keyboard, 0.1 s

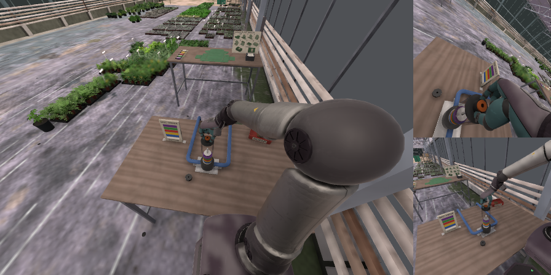R 4 514 446, 0 100 0, -87 0 49, 13, tips 15 28 124, 15 66 125, 7 45 63, -10 42 56, -22 41 51. Base. Camera 778, 0 75 66, 100 0 0

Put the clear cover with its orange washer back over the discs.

> f5 x13
